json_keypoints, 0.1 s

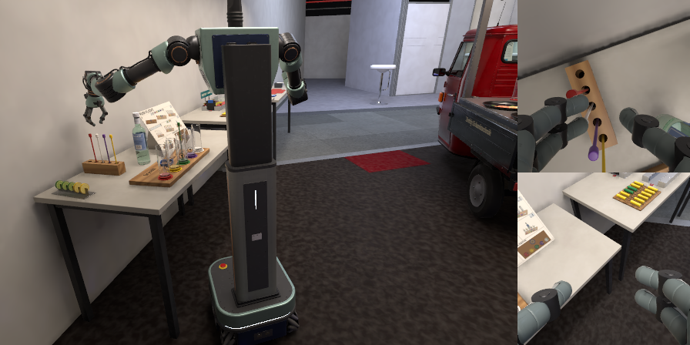R 580 -259 1298, 75 18 -64, 23 -97 0, 57, tips 0 -38 145, 12 37 146, -12 36 146. L 489 674 1075, 22 17 -96, 60 -80 0, 28, tips 0 23 145, 12 -22 146, -12 -22 146. Base. Camera -1316 328 1430, 89 -27 -38, -30 -95 -2
{"right": {"points": [490.3, -280.1, 1375.1, 570.9, -221.3, 1298.0, 588.6, -296.7, 1297.9], "thumb": [0.0, -38.0, 145.1], "index": [11.5, 36.7, 146.2], "middle": [-11.5, 36.5, 146.0]}, "left": {"points": [462.0, 653.6, 1189.9, 503.3, 654.8, 1074.7, 474.5, 692.8, 1074.7], "thumb": [0.0, 23.1, 145.4], "index": [11.5, -21.6, 146.2], "middle": [-11.5, -21.7, 146.4]}, "base": [0.0, 0.0, 0.000]}

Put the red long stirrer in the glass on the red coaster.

{"right": {"points": [490.6, -280.3, 1375.0, 571.2, -221.5, 1297.8, 588.8, -297.0, 1297.7], "thumb": [0.0, -38.3, 145.1], "index": [11.5, 37.0, 146.2], "middle": [-11.5, 36.8, 146.0]}, "left": {"points": [442.0, 672.1, 1175.4, 484.7, 679.1, 1061.0, 452.6, 714.0, 1061.0], "thumb": [0.0, 23.2, 145.4], "index": [11.5, -21.7, 146.2], "middle": [-11.5, -21.8, 146.3]}}
